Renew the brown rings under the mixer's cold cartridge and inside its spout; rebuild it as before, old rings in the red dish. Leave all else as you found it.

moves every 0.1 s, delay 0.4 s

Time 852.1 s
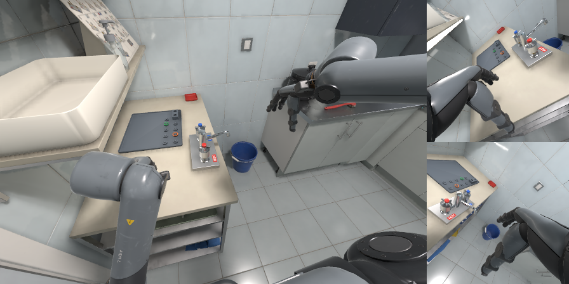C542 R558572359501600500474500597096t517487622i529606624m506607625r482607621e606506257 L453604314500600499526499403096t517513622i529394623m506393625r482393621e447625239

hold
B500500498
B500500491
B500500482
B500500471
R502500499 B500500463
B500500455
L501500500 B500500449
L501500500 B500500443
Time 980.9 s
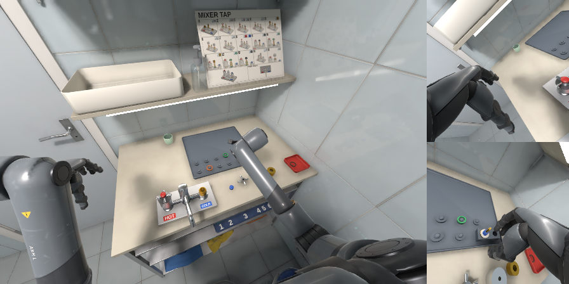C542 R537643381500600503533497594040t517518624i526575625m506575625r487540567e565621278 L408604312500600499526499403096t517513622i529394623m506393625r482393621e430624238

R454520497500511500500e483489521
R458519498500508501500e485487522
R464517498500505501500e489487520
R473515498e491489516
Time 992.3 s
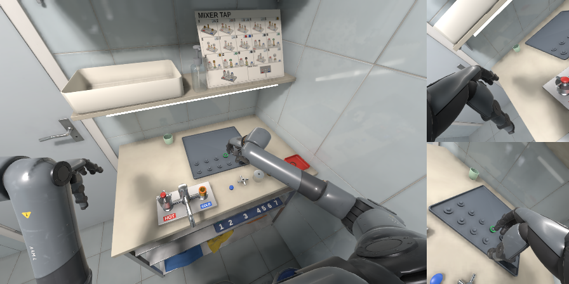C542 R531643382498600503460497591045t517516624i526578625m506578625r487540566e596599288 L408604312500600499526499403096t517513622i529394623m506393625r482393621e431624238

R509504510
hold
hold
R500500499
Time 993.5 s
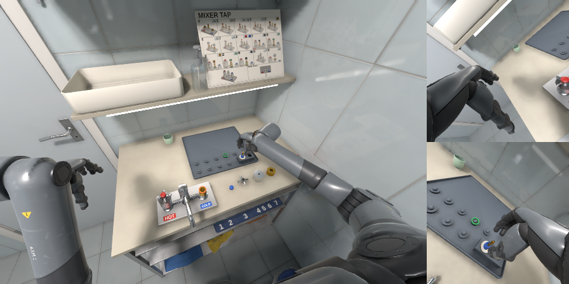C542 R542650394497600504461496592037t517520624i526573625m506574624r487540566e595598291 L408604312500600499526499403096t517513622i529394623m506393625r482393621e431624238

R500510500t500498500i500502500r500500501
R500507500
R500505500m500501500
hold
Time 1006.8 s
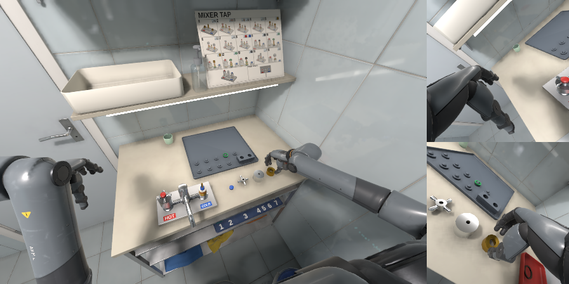C542 R578659372500600499460500592051t517513623i527581625m506581624r487540567e616584271 L408604312500600499526499403096t517513622i529394623m506393625r482393621e430624238

R501504501
R500508500
R500511500
R500511500
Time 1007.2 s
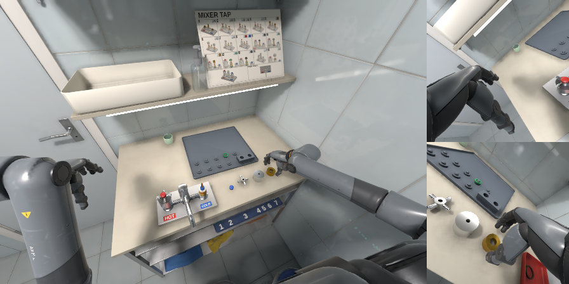C542 R578660373500600499460500592061t517508623i527585625m506585624r487540567e615585271 L408604312500600499526499403096t517513622i529394623m506393625r482393621e430624238

R500509500
R500506500
R500503500501500500500
R500502500
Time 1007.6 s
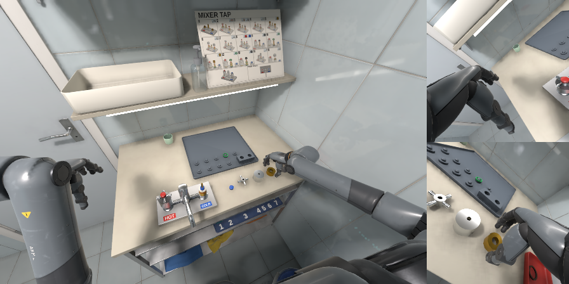C542 R578664373500600499460500592061t517508623i527585625m506585624r487540567e614587272 L408604312500600499526499403096t517513622i529394623m506393625r482393621e430624238

hold
hold
hold
Rt500507500i500495500m500495500
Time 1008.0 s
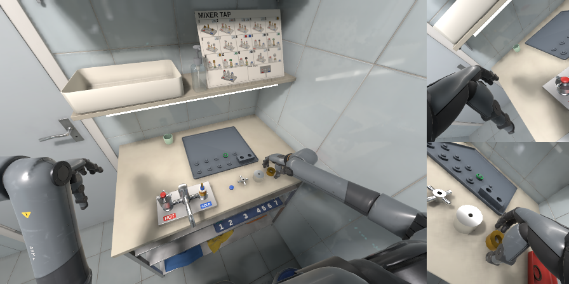C542 R578667373499600500460500592061t517508623i527585625m506585624r487540567e613588271 L408604312500600499526499403096t517513622i529394623m506393625r482393621e430624238

hold
Ri500495500m500495500
Rt500504500i500495500m500495500
Rt500504500i500495500m500495500
Ri500495500m500495500
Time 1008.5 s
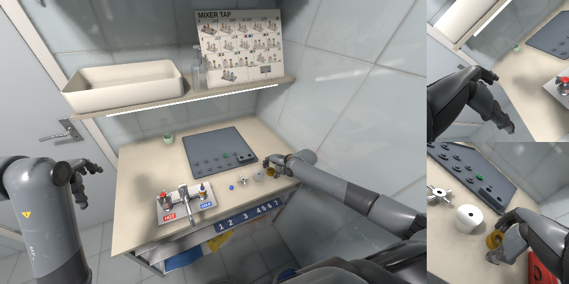C542 R578667373500600500460500592053t517513623i527582625m506582624r487540567e613588271 L408604312500600499526499403096t517513622i529394623m506393625r482393621e430624238

Rt500504500i500495500m500495500
Rt500498500i500495500m500495500
Ri500495500m500495500
Ri500501500m500495500
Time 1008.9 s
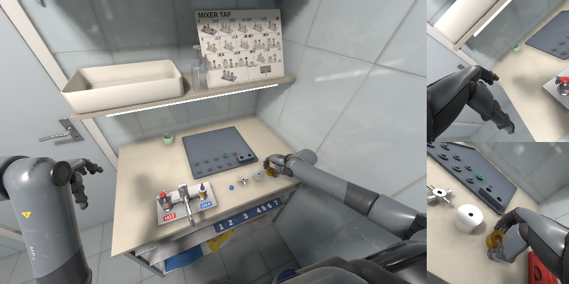C542 R578667373500600500460500592043t517517623i526576625m506576624r487540567e613588271 L408604312500600499526499403096t517513622i529394623m506393625r482393621e430624238

Ri500502500m500495500
Rt500509499i500496499m500497499
Rt501523496i499488498m500492497r500500497
Rt502527494i499486497m500490496
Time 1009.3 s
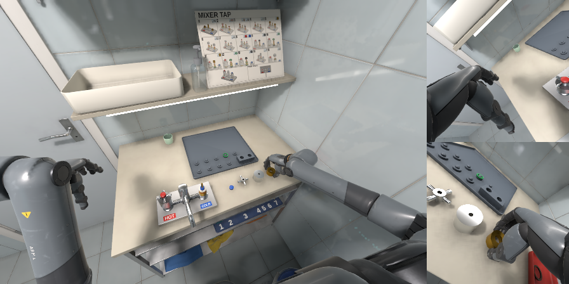C542 R578667373500600500460500592040t517515623i526572625m506570625r487540567e613588271 L408604312500600499526499403096t517513622i529394623m506393625r482393621e430624238

R500498500t502527494i499487497m500487495r500500497
R500496500t503530492i499485496m500485494r500500497
R500493500t503530492r500500497
R500491500r500500497
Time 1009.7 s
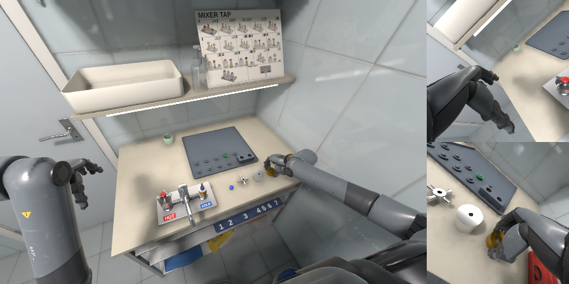C542 R578667373500600500460500592035t517518623i526570624m506569625r487540564e613588271 L408604312500600499526499403096t517513622i529394623m506393625r482393621e430624238

R498487498r500500497
R493482496t503532491i499484496m500485494
R485477494t504536488i499482494m500483492r500501498
R477472491t505540485i498480493m500481491r500501498
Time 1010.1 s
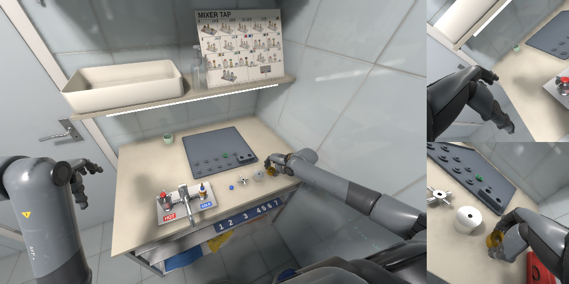C542 R578664373500600500460500592034t517518623i526570624m506569624r487540561e614587271 L408604312500600499526499403096t517513622i529394623m506393625r482393621e430624238

R471469488t505542484i498478493m500480491
R467466487i498479493r500501499
R465466485
R465466485
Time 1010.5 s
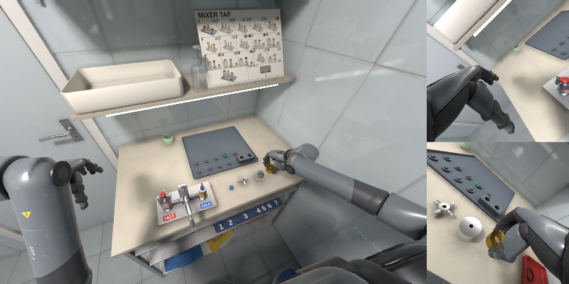C542 R571655370499600500460500592034t517519623i526570624m506569624r487541558e616584269 L408604312500600499526499403096t517513622i529394623m506393625r482393621e430624238

R463468485
R460473485
R457481483
R455488482
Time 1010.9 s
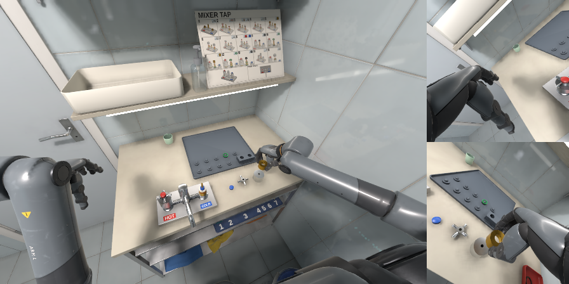C542 R557640365500600500460499592033t517519623i526570624m506569624r487542557e617582269 L408604312500600499526499403096t517513622i529394623m506393625r482393621e430624238

R453494481
R453497481
R453500481
R452501481e475520520
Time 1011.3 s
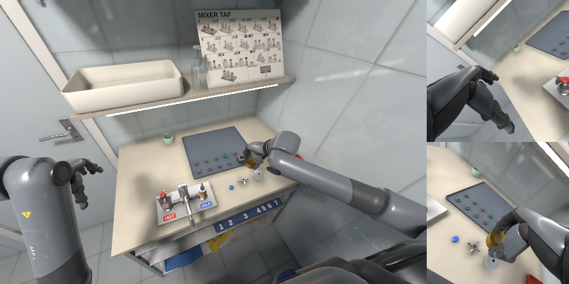C542 R538632357499600500460499592033t517519623i526570624m506569624r487542557e614586273 L408604312500600499526499403096t517513622i529394623m506393625r482393621e430624238

R452502481
R453502481
R456502482
R460502484500499499500
